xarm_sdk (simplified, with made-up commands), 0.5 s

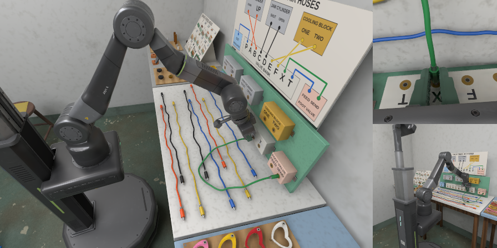R 695 -208 870, 44 -6 -90, 13 99 0, 12. Base. Camera 278 -635 1439, 24 70 -68, 94 -33 0
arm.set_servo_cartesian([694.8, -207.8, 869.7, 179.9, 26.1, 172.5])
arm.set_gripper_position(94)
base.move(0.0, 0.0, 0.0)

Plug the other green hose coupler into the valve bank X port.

arm.set_servo_cartesian([708.1, -209.0, 870.7, 179.9, 26.2, 172.6])
arm.set_gripper_position(0)
